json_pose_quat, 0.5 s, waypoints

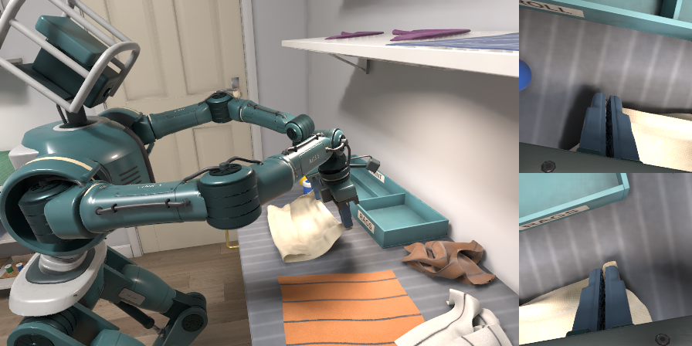R 614 -112 68, 24 1 -97, 0 -100 -1, 3. L 597 66 55, 23 0 -97, 1 -100 0, 3. Base. Camera 345 -774 498, 9 92 -39, 99 -13 -7
{"right": {"position": [0.614, -0.112, 0.068], "rotation": [0.007, -0.993, 0.002, -0.120], "gripper": 0.003}, "left": {"position": [0.597, 0.066, 0.055], "rotation": [0.001, 0.993, 0.005, 0.117], "gripper": 0.003}, "base": [0.000, 0.000, 0.000]}

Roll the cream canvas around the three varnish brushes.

{"right": {"position": [0.576, -0.113, 0.102], "rotation": [0.007, -0.989, 0.002, -0.147], "gripper": 0.006}, "left": {"position": [0.567, 0.065, 0.086], "rotation": [0.003, 0.989, 0.001, 0.145], "gripper": 0.006}}
